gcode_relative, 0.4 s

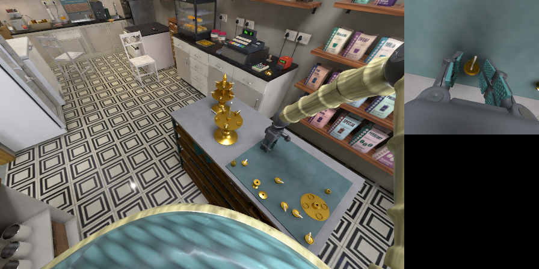R 805 -119 901, 0 0 -100, -84 54 0, 47. Base. Camera 123 30 1642, 62 26 -74, 39 -92 0

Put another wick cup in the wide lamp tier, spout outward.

G91 G1 X-0.5 Y0.5 Z-3.3
